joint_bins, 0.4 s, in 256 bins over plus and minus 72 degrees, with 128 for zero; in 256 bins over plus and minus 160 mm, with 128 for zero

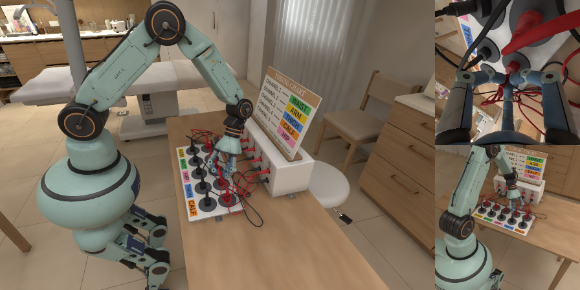R joints 3 35 105 -27 57 31, 379 -118 53, -37 -37 -86, 92 -30 -26, 9, tips 0 -12 133, 11 6 131, -11 8 133. Torso joints 272. Base. Camera 232 -704 612, 18 80 -57, 97 -24 -2

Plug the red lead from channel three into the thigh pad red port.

128 128 128 128 128 128 0 128 130 127 127 127 126 131 127 126 128 128 128 128
